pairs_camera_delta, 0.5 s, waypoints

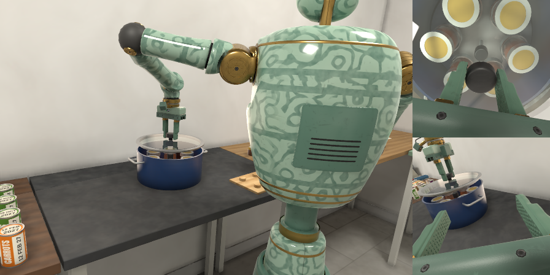R 232 -30 1329, -100 -5 3, 5 -24 97, 90. L -145 -7 1203, -5 97 25, -88 -16 45, 37. Base. Camera 479, 6 -97 -25

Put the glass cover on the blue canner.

R: position x=+1 y=+0 z=+0 rotation rx=+0.0 ry=+0.0 rz=+0.0 | L: position x=+0 y=+16 z=+4 rotation rx=+0.0 ry=-0.1 rz=+0.1 grip=-10 | base forward=+0 left=+0 turn_left=+0.0
